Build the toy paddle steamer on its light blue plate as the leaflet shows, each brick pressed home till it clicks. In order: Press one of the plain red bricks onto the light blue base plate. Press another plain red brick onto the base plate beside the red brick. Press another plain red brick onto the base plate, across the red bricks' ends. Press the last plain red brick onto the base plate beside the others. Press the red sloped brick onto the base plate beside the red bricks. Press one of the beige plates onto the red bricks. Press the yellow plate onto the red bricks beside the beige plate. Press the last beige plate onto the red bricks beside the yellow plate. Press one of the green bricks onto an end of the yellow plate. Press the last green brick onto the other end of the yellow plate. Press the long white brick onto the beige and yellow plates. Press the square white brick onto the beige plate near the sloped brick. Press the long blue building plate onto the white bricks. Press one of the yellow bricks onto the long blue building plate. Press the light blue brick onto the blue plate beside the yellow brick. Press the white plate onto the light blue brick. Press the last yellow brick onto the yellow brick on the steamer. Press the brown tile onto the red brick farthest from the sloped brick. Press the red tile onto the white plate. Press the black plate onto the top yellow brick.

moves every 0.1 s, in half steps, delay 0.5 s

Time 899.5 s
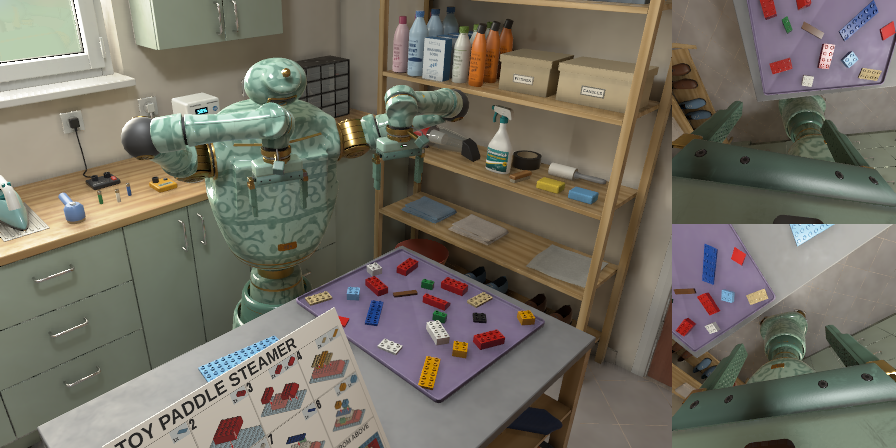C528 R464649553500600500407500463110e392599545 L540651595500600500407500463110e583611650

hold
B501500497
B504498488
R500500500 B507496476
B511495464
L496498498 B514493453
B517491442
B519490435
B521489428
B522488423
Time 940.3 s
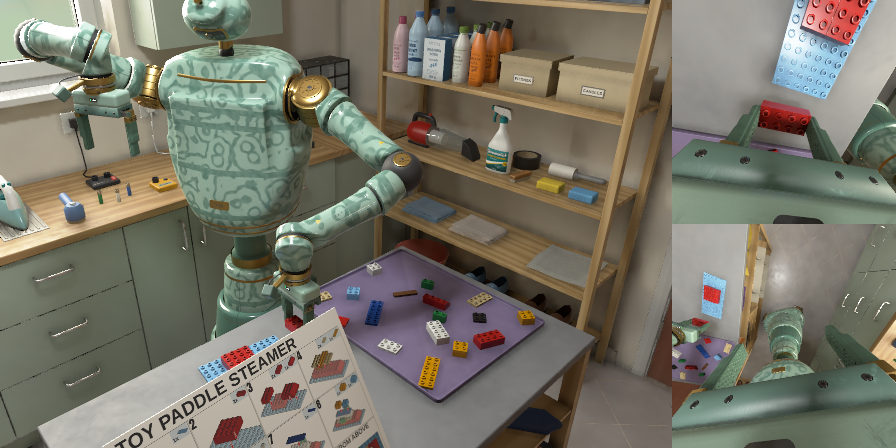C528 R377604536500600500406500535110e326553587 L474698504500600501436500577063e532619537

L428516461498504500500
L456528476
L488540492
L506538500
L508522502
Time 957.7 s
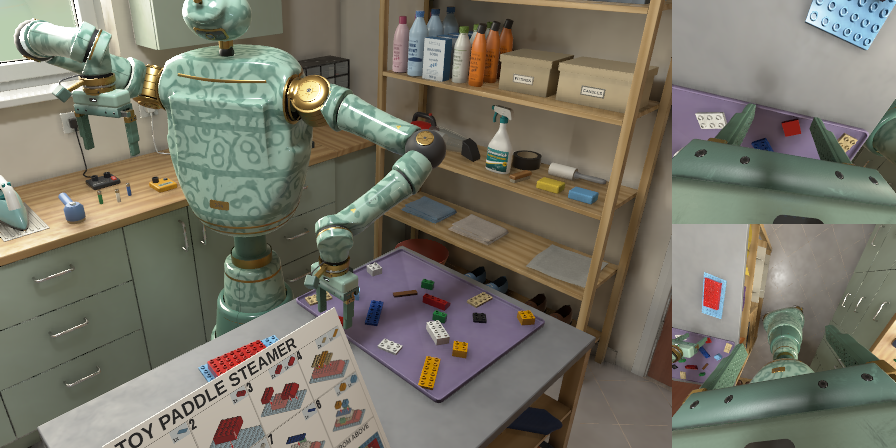C528 R377604536500600500406500535110e326553587 L503699518500600500433500574078e552606554

L613498551500490500500e512450546
L613498553500490498500e508456540
L605498549500492498500
L601502549500494500500
L578510537500494500500
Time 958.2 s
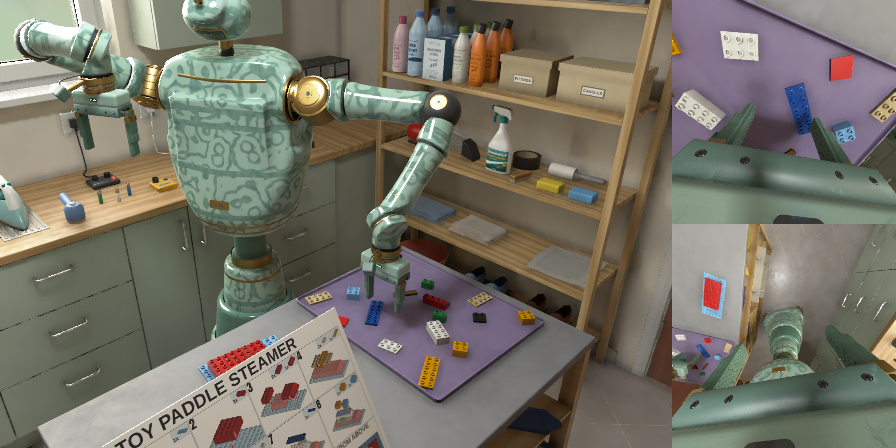C528 R377604536500600500406500535110e326553587 L529699530500600500427500569078e559591566

L552516523
L526518512500498500500
L508514504
L500508500
L498504500
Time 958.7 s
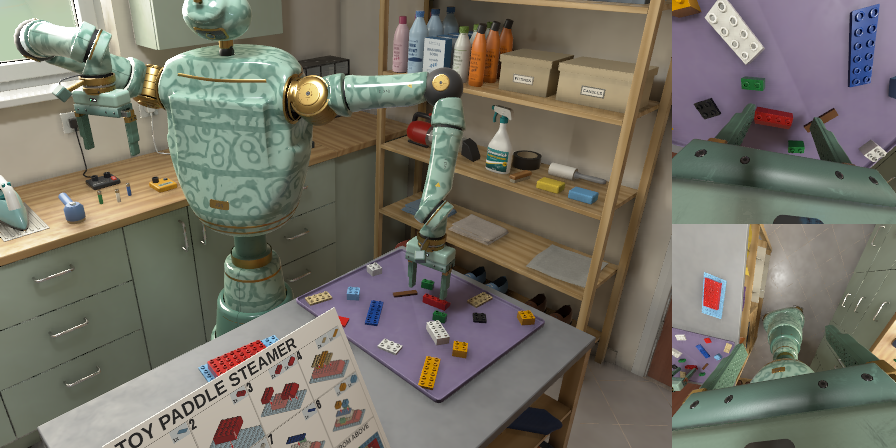C528 R377604536500600500406500535110e326553587 L557699543500600500422500563078e561580575

hold
hold
hold
hold
hold
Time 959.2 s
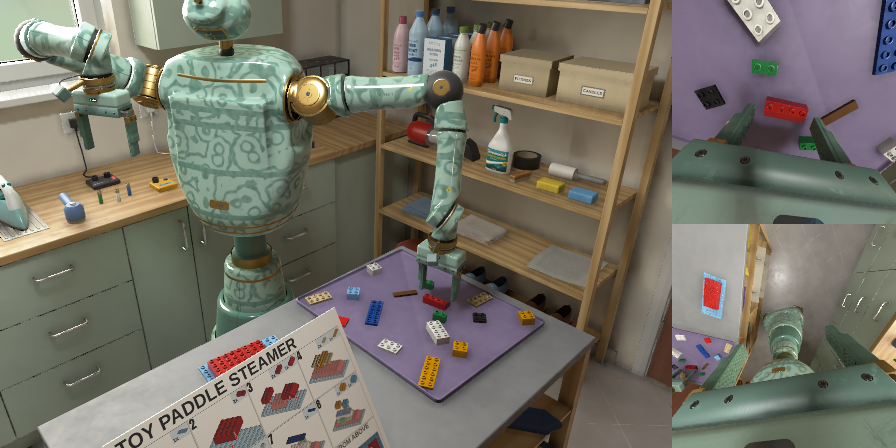C528 R377604536500600500406500535110e326553587 L562702545500600500421500562078e561582574

L500500500
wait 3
L498508502
L498518502
L498524502
L500522500
L500516502
L502508502
hold
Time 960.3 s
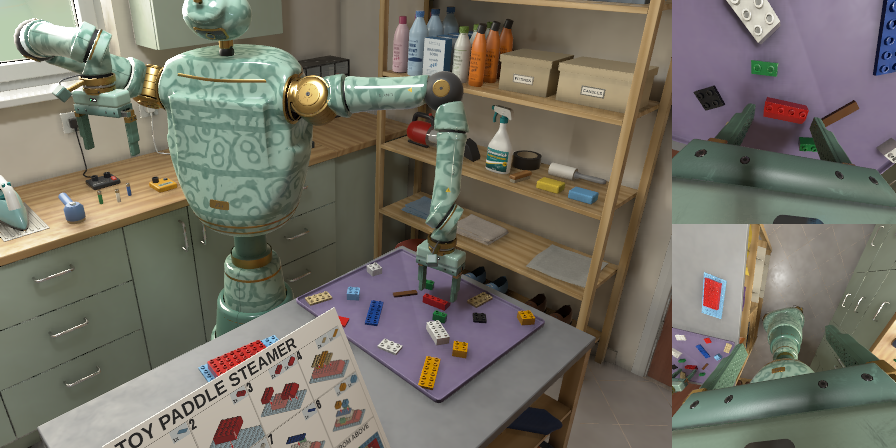C528 R377604536500600500406500535110e326553587 L561703545500600500421500562078e561583574

hold
hold
L500500500500500500475
hold
hold
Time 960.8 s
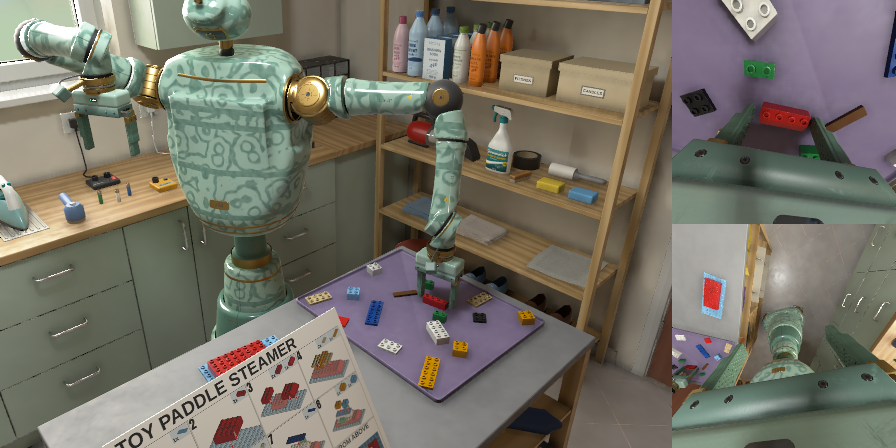C528 R377604536500600500406500535110e326553587 L561708545500600500421500562078e561586571

hold
L500496500
L498494500
L498484502
L500468502
L484456494
L450452479500504500500
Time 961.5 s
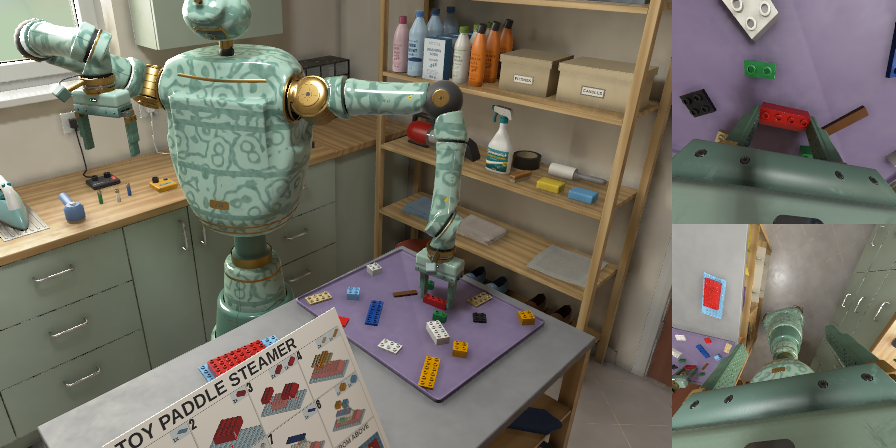C528 R377604536500600500406500535110e326553587 L561708545500600500421500562063e561586571

L418462465502508500500
L397480453502510500500
L387496449500510500500
L385502449500508500500
L383500447500510502500
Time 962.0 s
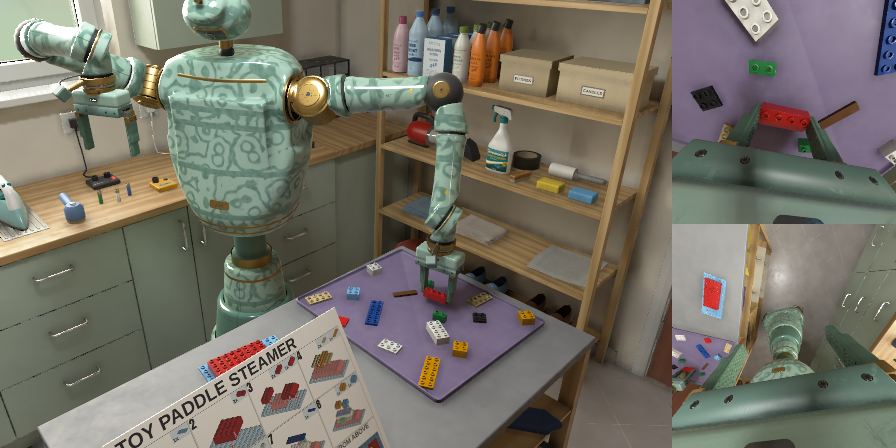C528 R377604536500600500406500535110e326553587 L560702545500600500421500562063e561582574

L381500449500510502500
L383500449500510500500
L383500449500510500500
L385498449498510500500
L385498449498510500500e449568437
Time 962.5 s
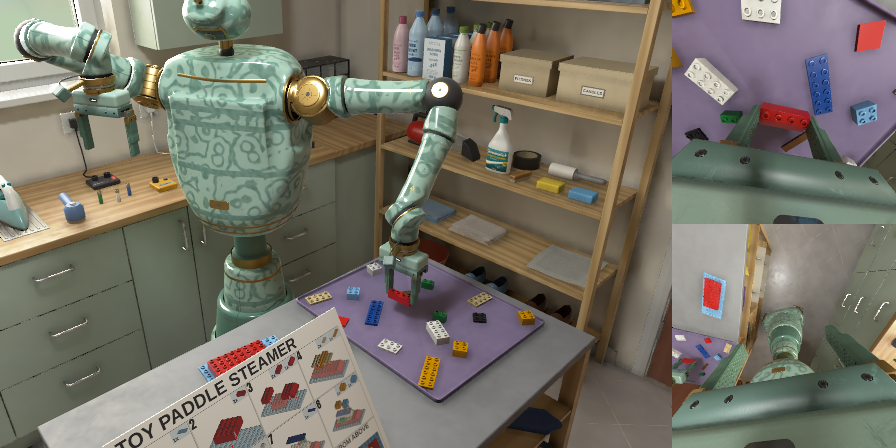C528 R377604536500600500406500535110e326553587 L535698533501600500426500568063e560586569

L385498449500510500500e439560431
L385500449500510500500e429558431
L387500451500510500500
L387500451500510500500
L400506457498508500500
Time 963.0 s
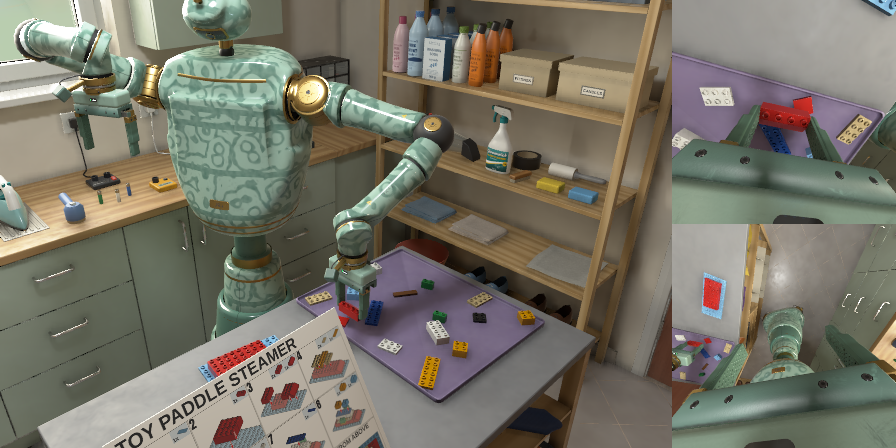C528 R377604536500600500406500535110e326553587 L505698520500600500433500574063e553605556

L424516469498506500500
L452528479498506502500
L476538488
L492534496
L498520500
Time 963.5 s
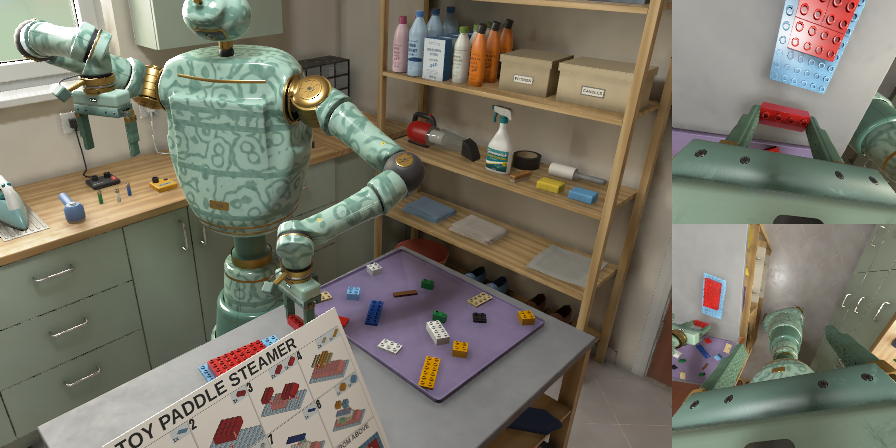C528 R377604536500600500406500535110e326553587 L472698505501600501441500581063e529622536

hold
L502502502
hold
hold
L500500500
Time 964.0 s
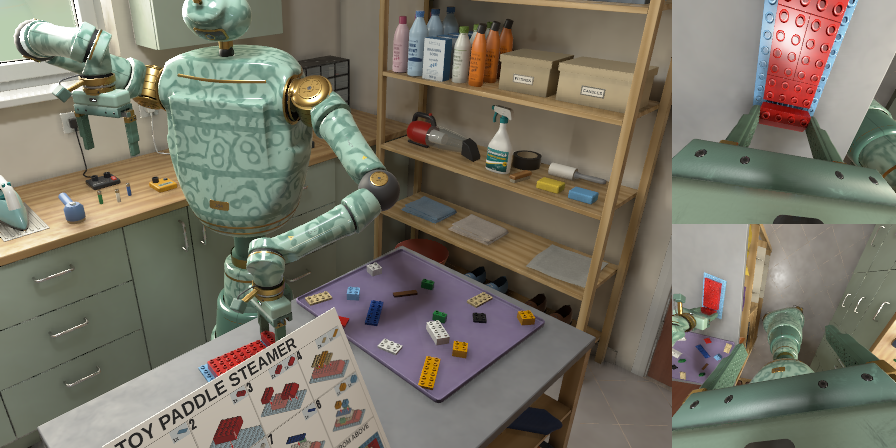C528 R377604536500600500406500535110e326553587 L463706501500600500443500582063e522627533

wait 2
L496500500
L494502498
hold
L498500498
hold
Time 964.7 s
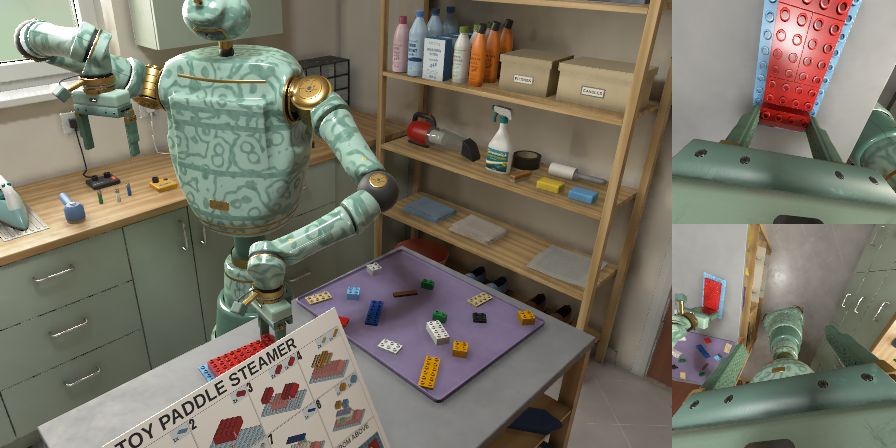C528 R377604536500600500406500535110e326553587 L463707501500600500443500582063e522627534

hold
hold
hold
hold
hold
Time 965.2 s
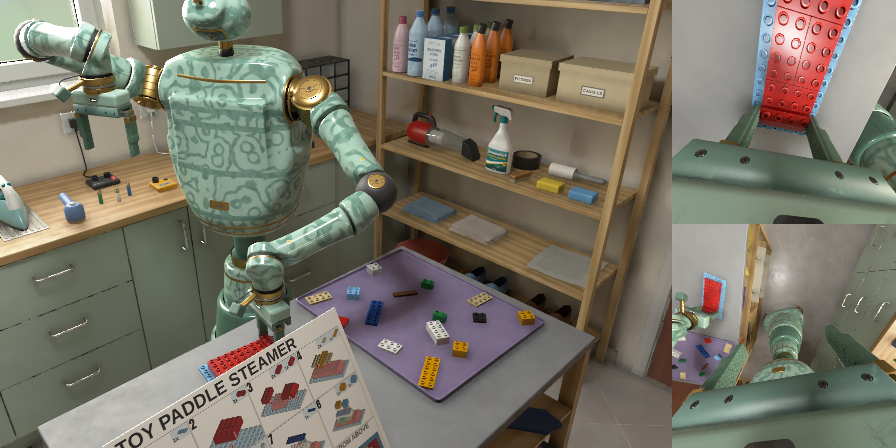C528 R377604536500600500406500535110e326553587 L462707500500600500443500582063e521628533

hold
L500500502
L500502502
L500504502
L500506502
L500508500
L500512500
L500516500
L502520502
L502526502
L502528502
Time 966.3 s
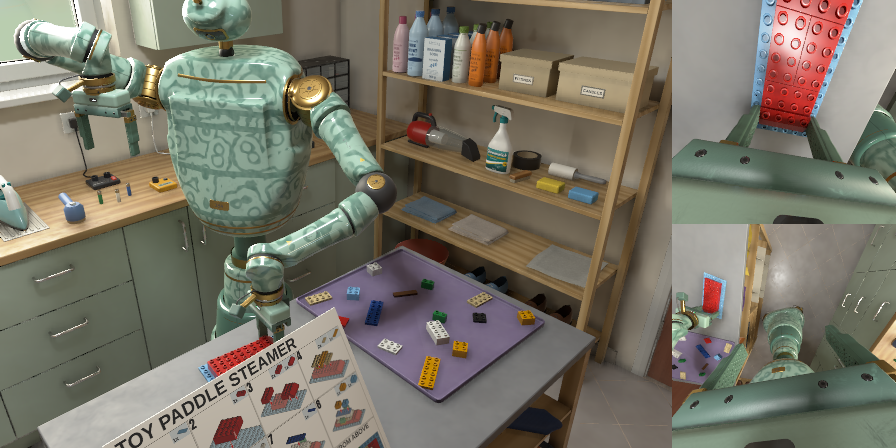C528 R377604536500600500406500535110e326553587 L462708500500600500443500582063e520628533

hold
L502524502
hold
hold
L502512502
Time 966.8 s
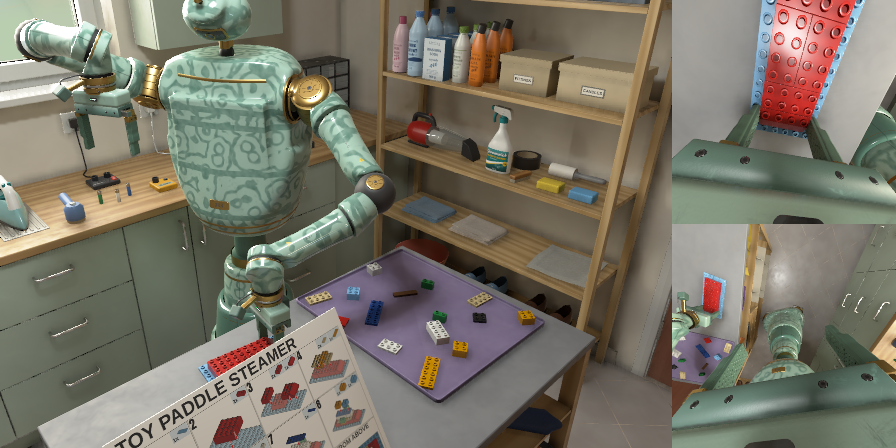C528 R377604537500600500406500535110e326553587 L462709500500600499443500582063e520629534

L502502502502500498510
L502500502502500498507
hold
hold
hold
hold
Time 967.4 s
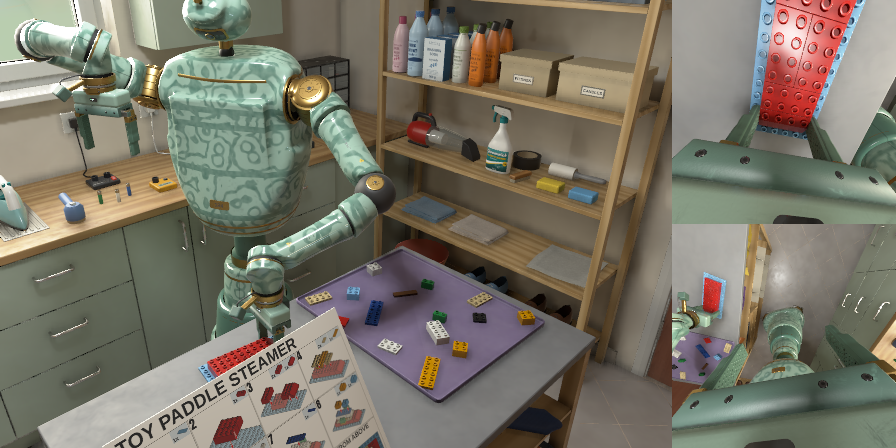C528 R377604537500600500406500535110e326553587 L462709500500600499443500582063e520629534

L500476500
L504454506500496500500
L514450530500474500500
L527460558500450500500
L541478582500434500500
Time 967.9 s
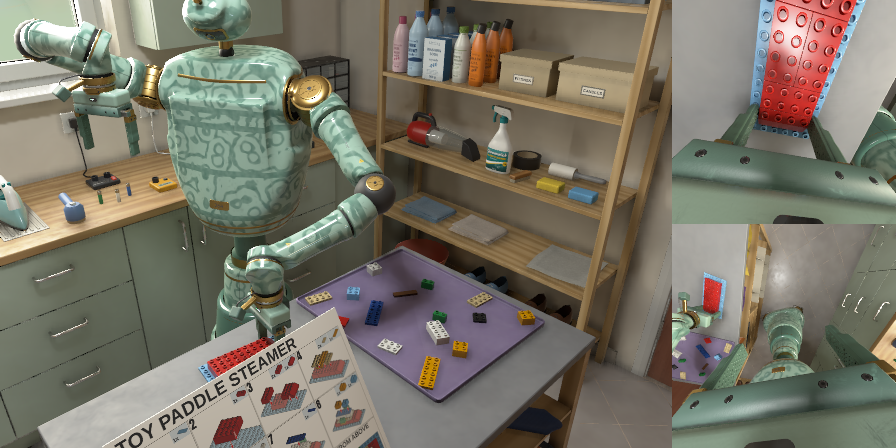C528 R377604536500600500406500535110e326553587 L462709500500600500443500582070e520629534

L547492598502426500500
L549498603502424500500
L549498603502422500500
L549498603502418500500
L549500601502420500500
